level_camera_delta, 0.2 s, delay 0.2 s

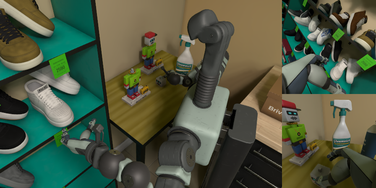R 163 894 1199, -56 63 54, 70 0 72, 59, tips 13 3 104, 20 75 105, 5 75 105, -8 34 56. L -190 549 466, -16 12 98, 94 -30 19, 81, tips 13 10 103, 18 -89 104, 3 -89 105, -11 -90 102. Base. Camera 986, 1 66 75, 100 -1 0

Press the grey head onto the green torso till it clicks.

R499511502499506499501t500500500m500500500r500500500 L499500500500500500500 B500500500
